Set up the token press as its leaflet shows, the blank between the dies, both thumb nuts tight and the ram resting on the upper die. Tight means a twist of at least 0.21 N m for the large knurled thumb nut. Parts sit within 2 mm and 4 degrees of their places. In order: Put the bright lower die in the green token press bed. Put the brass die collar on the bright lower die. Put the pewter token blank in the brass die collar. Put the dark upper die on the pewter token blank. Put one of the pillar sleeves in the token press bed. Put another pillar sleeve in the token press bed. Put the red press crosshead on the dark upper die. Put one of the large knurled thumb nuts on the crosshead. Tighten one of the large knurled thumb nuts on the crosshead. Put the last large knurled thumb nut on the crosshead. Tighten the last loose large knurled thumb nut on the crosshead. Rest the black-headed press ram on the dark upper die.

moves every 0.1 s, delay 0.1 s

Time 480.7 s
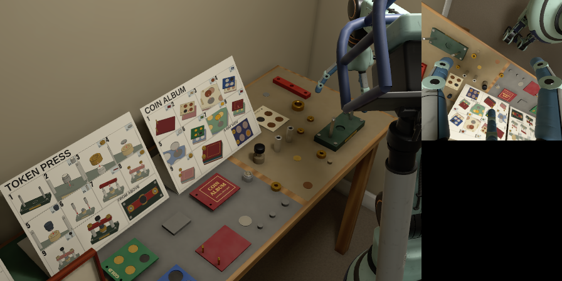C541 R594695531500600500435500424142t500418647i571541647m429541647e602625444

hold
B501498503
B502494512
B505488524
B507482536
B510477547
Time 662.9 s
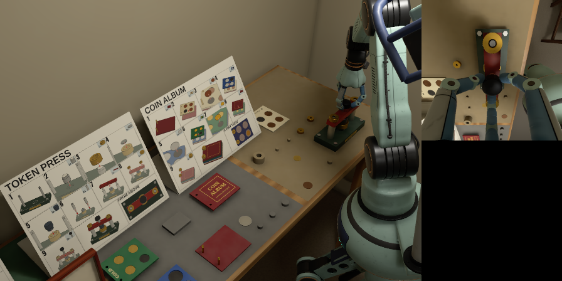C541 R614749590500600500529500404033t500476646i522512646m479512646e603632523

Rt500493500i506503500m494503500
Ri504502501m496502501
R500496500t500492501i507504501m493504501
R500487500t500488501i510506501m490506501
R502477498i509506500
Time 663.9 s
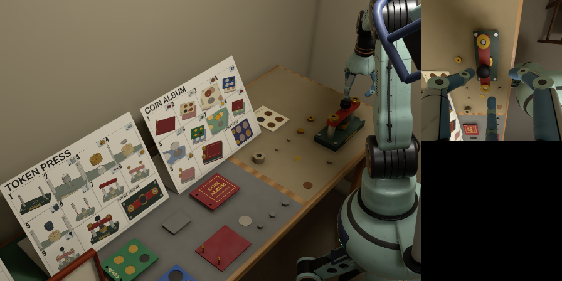C541 R620732586500600500529500404069t500457647i537522647m463521647e604628510

R516488485
R511497491
R506504495
hold
R501501500
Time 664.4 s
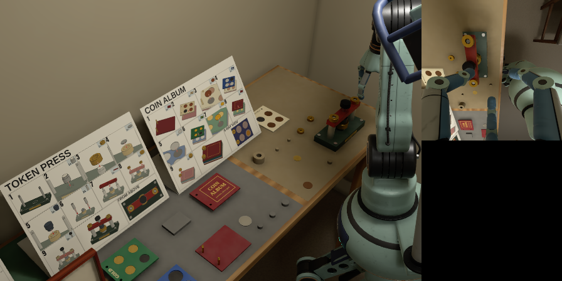C541 R627728579499600500529500404069t500457647i537522647m463521647e604627504

hold
hold
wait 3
R500501500
hold
hold
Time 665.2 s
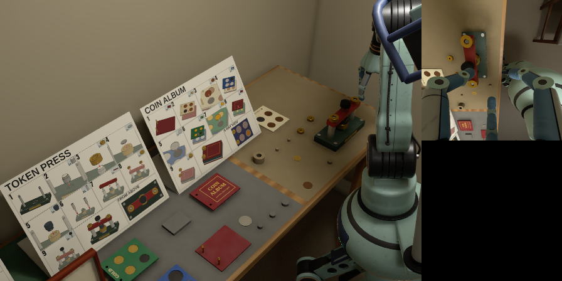C541 R627728579500600500529500404069t500457647i537522647m463521647e604627504

hold
hold
hold
hold
hold
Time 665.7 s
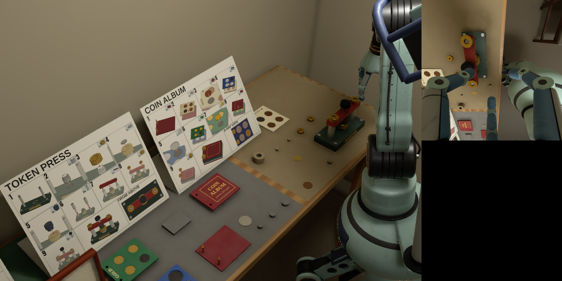C541 R627728579500600500529500404069t500457647i537522647m463521647e604627504

hold
hold
hold
hold
hold
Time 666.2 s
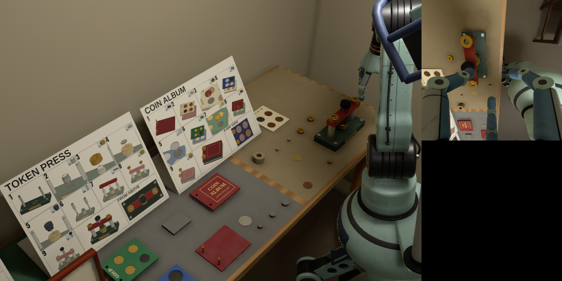C541 R627728579500600500529500404069t500457647i537522647m463521647e604627504

done
